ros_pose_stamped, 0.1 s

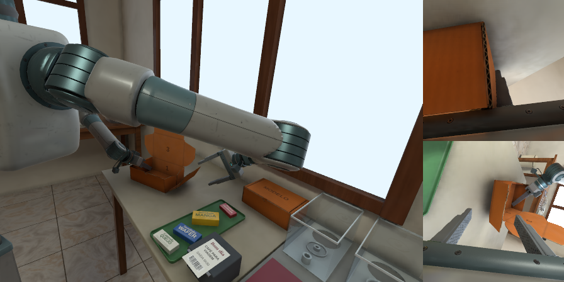R 553 -298 133, 5 82 -57, 3 57 82, 96. L 622 107 22, 77 -5 -64, 6 100 0, 9. Base. Camera -207 -639 556, 87 38 -31, 42 -91 7
right_pose: {position: {x: 0.5530, y: -0.2976, z: 0.1334}, orientation: {x: 0.025, y: 0.887, z: 0.461, w: 0.015}}
right_gripper: {position: 0.0956}
left_pose: {position: {x: 0.6220, y: 0.1073, z: 0.0221}, orientation: {x: 0.028, y: 0.904, z: -0.013, w: 0.425}}
left_gripper: {position: 0.0093}
base: {forward: 0.0000, left: 0.0000, turn_left: 0.000}

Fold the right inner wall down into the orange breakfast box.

right_pose: {position: {x: 0.5542, y: -0.2971, z: 0.1314}, orientation: {x: 0.025, y: 0.887, z: 0.461, w: 0.014}}
left_pose: {position: {x: 0.6264, y: 0.1059, z: 0.0070}, orientation: {x: 0.026, y: 0.892, z: -0.013, w: 0.450}}
left_gripper: {position: 0.0073}
